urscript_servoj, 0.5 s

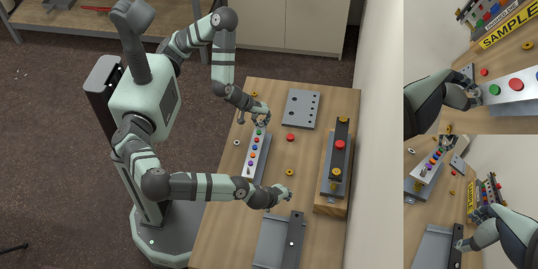R joints 126 46 41 87 28 -35 -94, 557 -245 156, -1 0 -100, 50 87 0, 58, tips 13 4 105, 17 74 105, 3 75 106, -10 75 102. L joints 133 2 48 127 65 7 54, 436 109 112, 0 -1 -100, -87 -50 1, 18, tips 13 -23 105, 20 -54 106, 6 -52 105, -8 -34 52. Torso joints 748. Base. Camera 685 -955 1461, -27 56 -78, 95 28 -13
servoj([2.1953, 0.8055, 0.7175, 1.5123, 0.4969, -0.6124, -1.6385]) # right
rq_move(70) # right
set_thumb([0.013, 0.004, 0.105]) # right
set_index([0.017, 0.074, 0.105]) # right
set_middle([0.003, 0.075, 0.106]) # right
set_ring([-0.010, 0.075, 0.102]) # right
servoj([2.3212, 0.0266, 0.8374, 2.2096, 1.1276, 0.1255, 0.9380]) # left
rq_move(199) # left
set_thumb([0.013, -0.023, 0.105]) # left
set_index([0.020, -0.054, 0.106]) # left
set_middle([0.006, -0.052, 0.105]) # left
set_ring([-0.008, -0.034, 0.052]) # left
set_torso([0.748])
set_base([0.000, 0.000, 0.0000])

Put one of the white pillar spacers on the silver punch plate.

rq_move(69) # right
set_index([0.017, 0.075, 0.105]) # right
servoj([2.3204, 0.0266, 0.8366, 2.2107, 1.1272, 0.1275, 0.9390]) # left
rq_move(207) # left
set_thumb([0.013, -0.025, 0.105]) # left
set_middle([0.005, -0.052, 0.105]) # left
set_ring([-0.008, -0.034, 0.053]) # left
set_base([0.000, 0.000, -0.0002])
